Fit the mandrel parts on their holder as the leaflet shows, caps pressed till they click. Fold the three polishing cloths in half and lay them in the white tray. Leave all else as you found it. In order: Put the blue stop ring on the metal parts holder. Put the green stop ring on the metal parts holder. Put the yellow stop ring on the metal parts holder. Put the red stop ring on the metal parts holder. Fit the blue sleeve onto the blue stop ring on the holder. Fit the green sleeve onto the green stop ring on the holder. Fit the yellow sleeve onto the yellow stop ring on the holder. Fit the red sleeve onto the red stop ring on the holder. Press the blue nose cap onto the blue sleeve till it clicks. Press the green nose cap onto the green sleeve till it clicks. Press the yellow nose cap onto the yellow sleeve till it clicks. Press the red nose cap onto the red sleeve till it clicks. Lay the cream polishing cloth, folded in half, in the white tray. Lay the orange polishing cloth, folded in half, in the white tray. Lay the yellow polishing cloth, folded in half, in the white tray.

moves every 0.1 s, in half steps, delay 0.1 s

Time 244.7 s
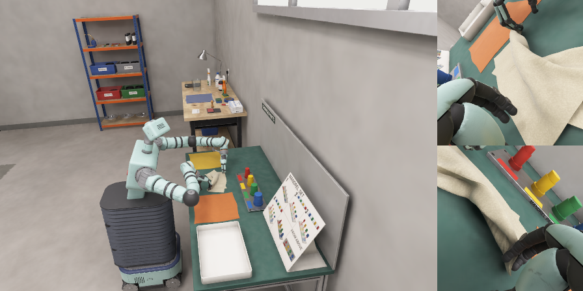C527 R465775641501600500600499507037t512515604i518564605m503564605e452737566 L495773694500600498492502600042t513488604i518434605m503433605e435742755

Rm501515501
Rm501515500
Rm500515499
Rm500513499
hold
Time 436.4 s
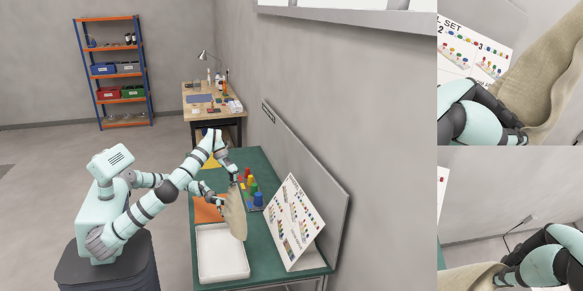C527 R509670499501600499562499422000t514536606i519545606m504541606e446656468 L499721513513529405401500487000t512469606i516459605m504461606e422732603

R494514487e506498477 L495492530524502504500
R494514487e505496478 L495490528524502504500
R493512489e504500480 L493488527524500504500
R494512487e506500483 L494488525524500504500
R494514487e506502483 L496488524524500504500
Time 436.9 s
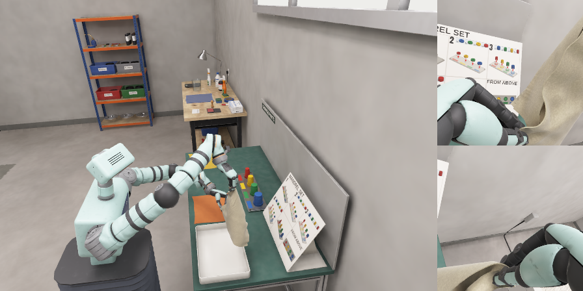C527 R508674497501600500562499422000t514536606i519545606m504541606e447654460 L498721522511549414401500487000t512469606i516459605m504461606e422720611

R494514487e504502482 L496484524524500504500
R493514489e504502487 L495484522524500504500
R495512490e501502485 L495482522522500503500
R495512488e502500488 L496480520522500503500
R494512487e502502486 L496482518524500504500
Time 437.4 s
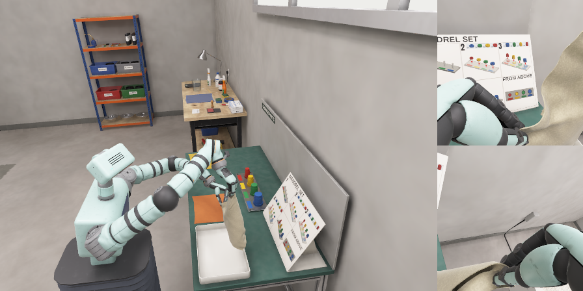C527 R507679494501600500562500422000t514536606i519545606m504541606e448653454 L497718530510567427401500487000t512469606i516458605m504461606e423708613

R493512489e504502489 L497478516524500504500
R495514488e502502488 L496478513524500504500
R495514488e503502490 L496476511524502504500
R494512487e502502488 L496476511524500504500
R493512489e501500490 L497474510524500504500
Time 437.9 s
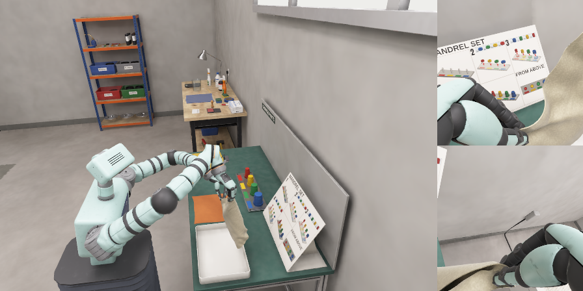C527 R506684492501600500562500422000t514536606i519545606m504541606e448652450 L497714535507582443401500487000t512469606i516458605m504462606e425698613

R495514490e501502492 L497474510524500504500
R495512488e501500492 L498472508524500504500
R495512488e501500492 L498472506524500504500
R495512490e501500492 L499472502522500503500
R495514490e502504492 L498472499522500503500
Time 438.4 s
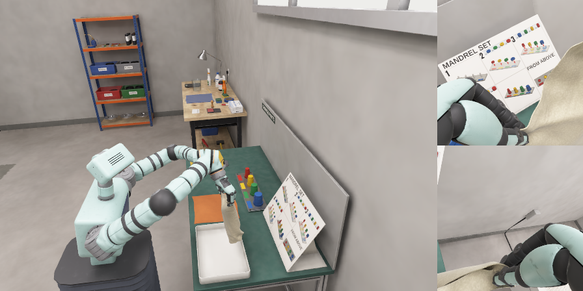C527 R505688489501600500562500422000t514536606i519545606m504541606e447651446 L497708538504593463401500487000t513469606i516458605m504462606e427687609

R495514490e503506490 L498470499524500504500
R495514490e505508491 L499470497524500504500
R495512490e503506490 L499468496525500502500
R493512489 L499470496525500502500
R495510490 L497472495520500502500
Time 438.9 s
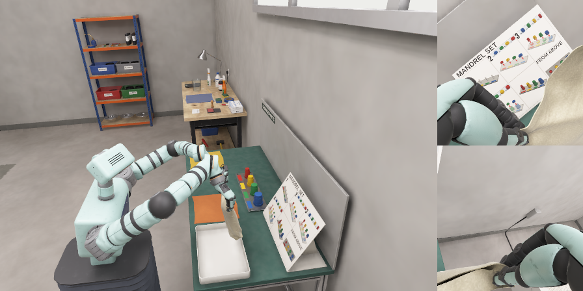C527 R505693487501600500562500422000t514536606i519545606m504541606e447651443 L497701539502599485401500487000t513469606i516459605m504462606e430678601

R496510492 L499476496516500503500
R496508494 L499482497514500502500
R495504496 L498486499510500501500
R497500497
L496496499503500499500
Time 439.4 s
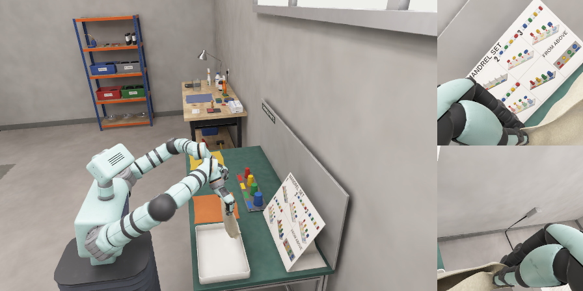C527 R504696485501600500562500422000t514536606i519545606m504541606e447652441 L497696539500600499401499487000t513469606i516458605m504462606e432672595

hold
hold
hold
hold
hold
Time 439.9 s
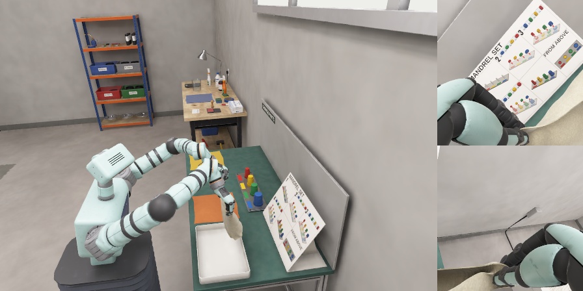C527 R504696485500600500562500422000t514536606i519545606m504541606e448652440 L497695539500600500401500487000t513469606i516458605m504462606e432671595

hold
hold
hold
hold
hold
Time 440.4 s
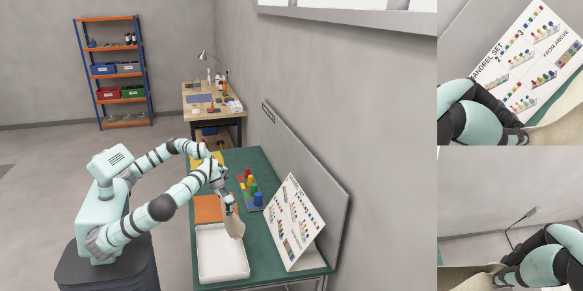C527 R504696485500600500562500422000t514536606i519545606m504541606e448652440 L497695539500600500401500487000t513469606i516458605m504462606e432671595

hold
hold
hold
hold
hold
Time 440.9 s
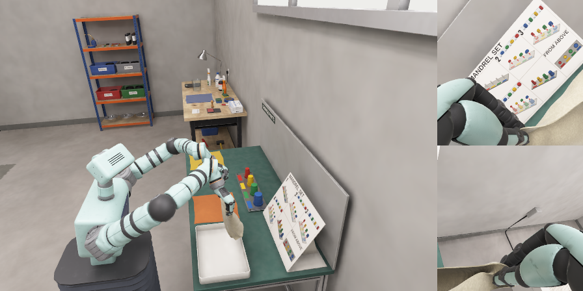C527 R504696485500600500562500422000t514536606i519545606m504541606e448652440 L497695539500600500401500487000t513469606i516458605m504462606e432671595

hold
hold
hold
R498500499503496499500 L499494497
R499502497505494497500 L499490496
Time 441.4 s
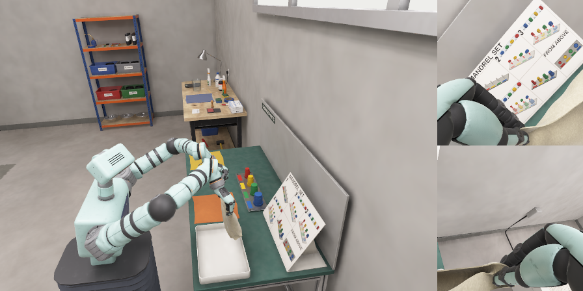C527 R504696485500600500562500422000t514536606i519545606m504541606e448652440 L497695539500600500401500487000t513469606i516458605m504462606e432671595

R497506495506490496500 L498488493502500501500
R497508495506488494500 L499486491504500501500
R497510495509486490500 L499482491
R499512496511482491500 L499480489504500499500
R499514496511482491500 L501482490504500499500
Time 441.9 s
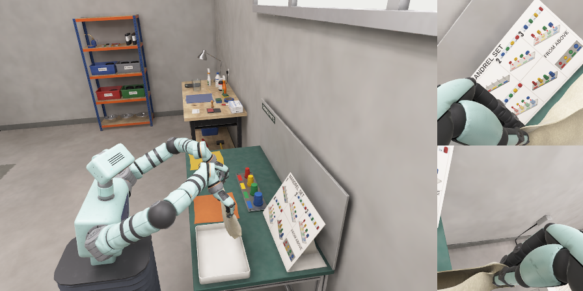C527 R504698484506600506570500428000t514536606i519545606m504541606e448654433 L498693537499600502401500487000t513469606i516458605m504462606e433669592

R499514496511482491500 L501482492504500499500
R499512497511482491500 L499480491504500499500
R497512497511482491500 L499480491504500501500
R496514499513484492500 L501482492504500501500
R498514499513484492500 L501482490504498499500
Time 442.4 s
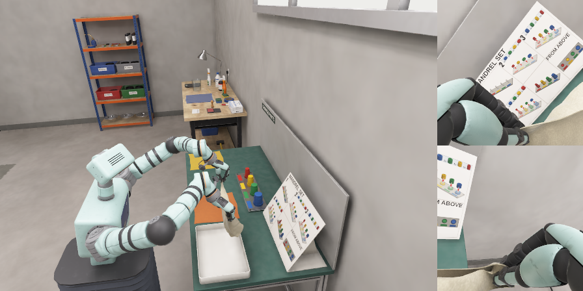C527 R505703484512598518581501442000t514536606i519545606m504541606e449661421 L498688535499600506401500487000t513469606i516458605m504462606e433666588

R500512500513482494500 L501482490504498499500
R499512502513482494500 L499480491504500499500
R497512503515482492500 L499480491504500499500
R496512505515482492500 L500482494504500501500
R498510506515482494500 L500482494504500501500
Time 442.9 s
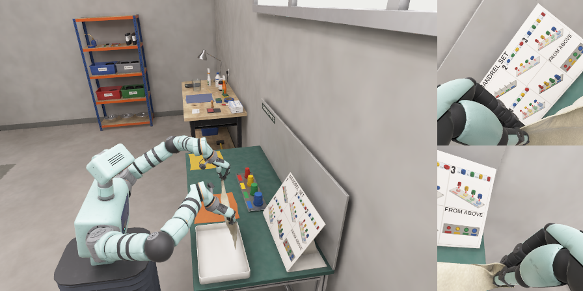C527 R505707485515593532590501456000t514536606i519545606m504541606e448668412 L499684532499599510401500487000t513469606i516458605m504462606e434663582

R498510506514482496500 L499482491504500499500
R498510508514484496500 L501480492504500499500
R497510510514484496500 L501480492504500499500
R499508510514482496500 L499482491504500499500
R499508510516482497500 L498482493504500499500
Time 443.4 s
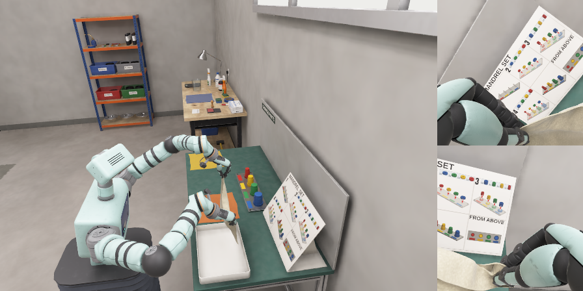C527 R505710487513588546596501471000t514536606i519545606m504541606e447675405 L500679530498599514401500487000t513469606i516458605m504462606e434660577

R498508512516482497500 L500482494504500501500
R498508512514482496500 L501482492504500501500
R498506514516482497500 L501480492504500499500
R498504514515484499500 L498480493504500499500
R498504514515484499500 L497482495504500499500
